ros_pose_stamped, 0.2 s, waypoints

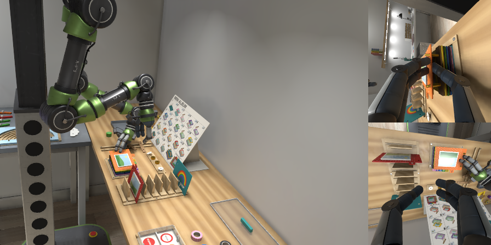R 301 -174 1036, 1 25 -97, -15 96 24, 25, tips 0 -22 146, 12 20 147, -12 21 147. L 256 41 856, -57 -75 -32, 12 31 -94, 0, tips 0 9 145, 12 -6 146, -12 -7 146. Base. Camera -90 -1306 1629, 42 82 -39, 91 -40 12
right_pose: {position: {x: 0.3011, y: -0.1737, z: 1.0358}, orientation: {x: -0.075, y: 0.989, z: 0.125, w: 0.016}}
right_gripper: {position: 0.0249}
right_thumb: {thumb_x: 0.0000, thumb_y: -0.0216, thumb_z: 0.1456}
right_index: {index_x: 0.0115, index_y: 0.0204, index_z: 0.1467}
right_middle: {middle_x: -0.0115, middle_y: 0.0205, middle_z: 0.1466}
left_pose: {position: {x: 0.2557, y: 0.0412, z: 0.8561}, orientation: {x: -0.226, y: -0.781, z: 0.543, w: 0.211}}
left_gripper: {position: 0.0000}
left_thumb: {thumb_x: 0.0000, thumb_y: 0.0089, thumb_z: 0.1448}
left_index: {index_x: 0.0115, index_y: -0.0063, index_z: 0.1459}
left_middle: {middle_x: -0.0115, middle_y: -0.0066, middle_z: 0.1462}
base: {forward: 0.0000, left: 0.0000, turn_left: 0.000}

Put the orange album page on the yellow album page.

right_pose: {position: {x: 0.3012, y: -0.1737, z: 1.0356}, orientation: {x: -0.071, y: 0.990, z: 0.125, w: 0.014}}
right_gripper: {position: 0.0251}
right_thumb: {thumb_x: 0.0000, thumb_y: -0.0216, thumb_z: 0.1455}
right_index: {index_x: 0.0115, index_y: 0.0205, index_z: 0.1467}
right_middle: {middle_x: -0.0115, middle_y: 0.0208, middle_z: 0.1466}
left_pose: {position: {x: 0.2558, y: 0.0415, z: 0.8553}, orientation: {x: -0.234, y: -0.793, z: 0.524, w: 0.204}}
left_gripper: {position: 0.0002}
left_thumb: {thumb_x: 0.0000, thumb_y: 0.0104, thumb_z: 0.1448}
left_index: {index_x: 0.0115, index_y: -0.0090, index_z: 0.1460}
left_middle: {middle_x: -0.0115, middle_y: -0.0092, middle_z: 0.1462}
base: {forward: 0.0001, left: -0.0002, turn_left: 0.000}
